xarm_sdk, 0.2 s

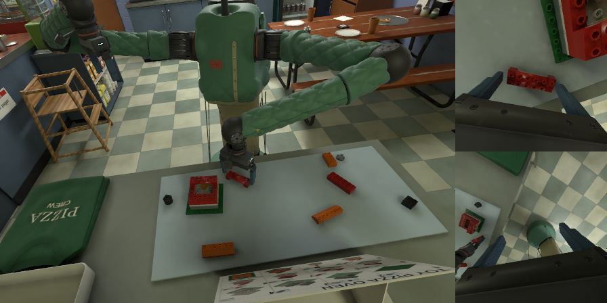R 577 -324 385, 0 0 -100, -52 -85 0, 110. L 683 143 38, 0 0 -100, -37 -93 0, 110. Base. Camera 1290 278 715, -72 -20 -66, -20 98 -8
right.set_servo_cartesian([576.5, -324.0, 385.2, -179.8, 0.1, -31.5])
right.set_gripper_position(850)
left.set_servo_cartesian([682.9, 142.6, 38.3, 180.0, -0.1, -21.8])
left.set_gripper_position(850)
base.move(0.0, 0.0, 0.0)

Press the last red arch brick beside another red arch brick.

left.set_servo_cartesian([683.6, 142.7, 28.0, 180.0, -0.1, -21.8])
base.move(0.1, 0.0, 0.0)
